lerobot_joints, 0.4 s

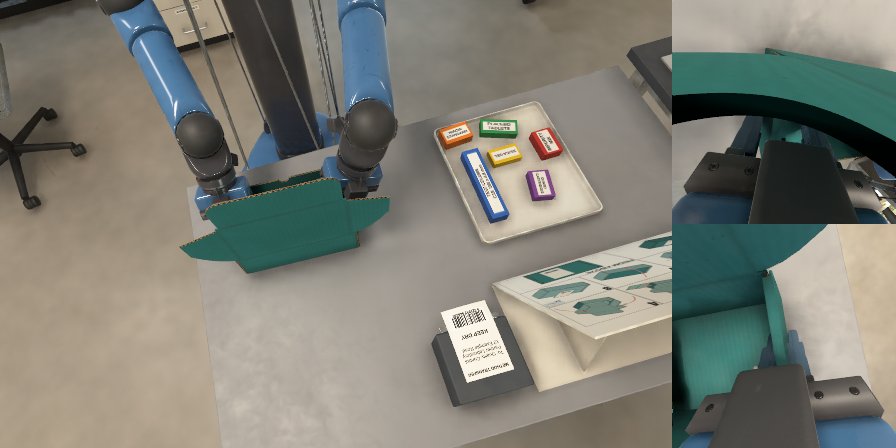R joints -18 -7 90 -10 -54 21, 477 -120 29, 50 1 -86, 2 -100 0, 13. L joints -9 6 86 17 -88 11, 466 85 63, 1 -30 -95, 2 -95 30, 51. Torso joints 798. Base. Camera 862 73 805, -43 0 -90, 19 98 -10
{"right_j1.pos": -18.1, "right_j2.pos": -7.4, "right_j3.pos": 90.2, "right_j4.pos": -10.4, "right_j5.pos": -54.3, "right_j6.pos": 20.8, "right_grip.pos": 14, "left_j1.pos": -9.5, "left_j2.pos": 5.5, "left_j3.pos": 85.9, "left_j4.pos": 17.2, "left_j5.pos": -87.9, "left_j6.pos": 10.6, "left_grip.pos": 54, "t1.pos": 798.5, "forward.pos": 0.0, "left.pos": 0.0, "turn_left.pos": 0.0}

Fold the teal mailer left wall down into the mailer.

{"right_j1.pos": -18.1, "right_j2.pos": -7.2, "right_j3.pos": 89.5, "right_j4.pos": -10.3, "right_j5.pos": -53.8, "right_j6.pos": 20.8, "right_grip.pos": 4, "left_j1.pos": -14.5, "left_j2.pos": 6.5, "left_j3.pos": 83.0, "left_j4.pos": 7.8, "left_j5.pos": -86.3, "left_j6.pos": 15.6, "left_grip.pos": 50, "t1.pos": 798.0, "forward.pos": 0.0, "left.pos": 0.0, "turn_left.pos": 0.0}
